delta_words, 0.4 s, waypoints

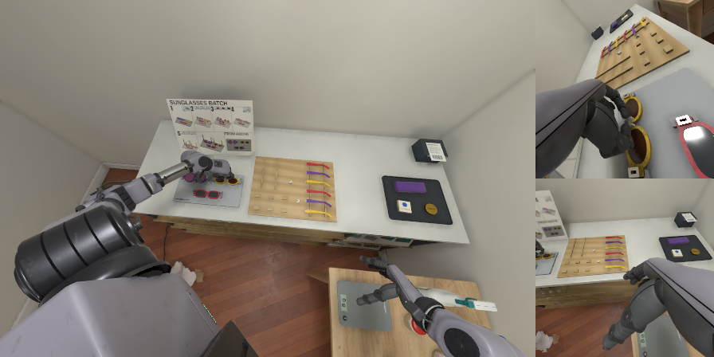R 268 583 -41, -57 82 -3, 44 34 83, 96, tips 15 -12 123, 26 105 124, 5 106 125, -16 106 122, -40 102 103. L -218 867 405, 0 100 0, -99 0 -17, 2, tips 16 -32 108, 22 -55 110, 5 -44 67, -12 -42 60, -27 -39 54. Base. Head 46 65. Camera 1727, 0 91 42, 100 0 0

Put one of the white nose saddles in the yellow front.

Rt500500500i500500500r500500500 L right 3 down 4 away 4 tipaway 6 tipright 1 close 2t501497498i500503498m500499500r500500500l500500500 B500500500
